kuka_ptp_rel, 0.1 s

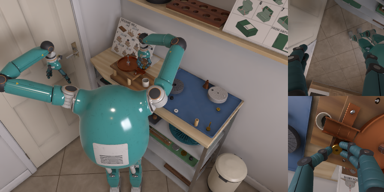R joints 122 54 -111 90 -59 70 156, 497 -154 147, 0 0 -100, 29 96 0, 16, tips 0 -17 145, 12 15 146, -12 16 147. L joints 80 121 -49 131 -57 94 -74, 251 378 239, 0 -1 -100, -35 -94 1, 126, tips 0 75 145, 12 -74 147, -12 -74 147. Torso joints 481. Base. Camera -796 -186 1198, 69 2 -73, 2 -100 0

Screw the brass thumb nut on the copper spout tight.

R: PTP_REL {A1 -0.20, A2 0.07, A3 0.51, A4 -0.13, A5 -0.23, A6 0.39, A7 -2.62}
R: GRIP(15.2)
R: SET_thumb({thumb_x 0.0, thumb_y -3.8, thumb_z 0.7})
R: SET_index({index_x 0.0, index_y 3.1, index_z 0.6})
R: SET_middle({middle_x 0.0, middle_y 3.6, middle_z 0.6})
L: PTP_REL {A1 0.00, A2 0.06, A3 -0.03, A4 0.01, A5 0.01, A6 -0.03, A7 -0.05}
